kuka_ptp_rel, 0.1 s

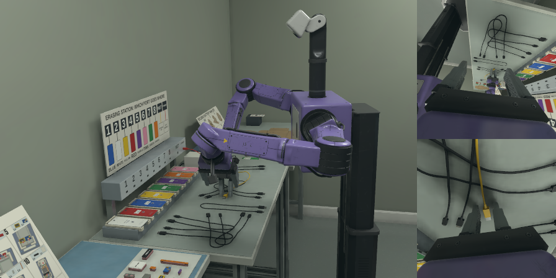R joints 109 36 43 117 -78 -53 17, 413 -134 16, 3 10 -99, -96 29 0, 30. L joints 153 89 34 110 -17 -109 -45, 398 330 241, -12 -56 -82, 98 -21 0, 84. Torso joints 836. Base. Camera 316 1574 691, 9 -97 -24, -100 -8 -5

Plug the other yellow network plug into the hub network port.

; hold
